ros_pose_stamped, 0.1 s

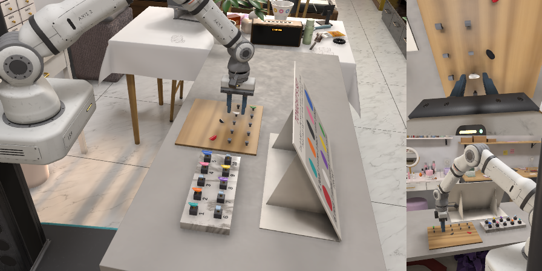R 633 274 34, 0 0 -100, -99 12 0, 38. Base. Camera 606 -848 699, -6 82 -57, 100 9 1
pose: {position: {x: 0.6330, y: 0.2741, z: 0.0342}, orientation: {x: -0.664, y: 0.748, z: 0.000, w: 0.002}}
gripper: {position: 0.0382}
base: {forward: 0.0000, left: 0.0000, turn_left: 0.000}

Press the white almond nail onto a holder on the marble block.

pose: {position: {x: 0.6328, y: 0.2739, z: 0.0312}, orientation: {x: -0.664, y: 0.748, z: 0.000, w: 0.002}}
base: {forward: -0.0001, left: 0.0000, turn_left: 0.000}
